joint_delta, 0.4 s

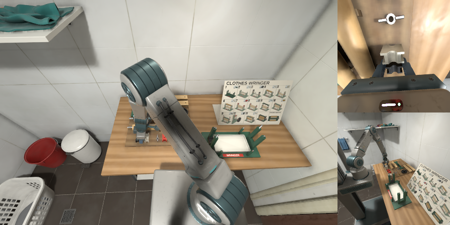R joints -47 47 -7 115 47 17 84, 393 331 806, -1 16 -99, -100 -6 0, 45. Torso joints 562. Base. Camera -1 152 1567, 62 1 -78, 2 -100 0

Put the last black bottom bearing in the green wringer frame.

R479456467518481533519490
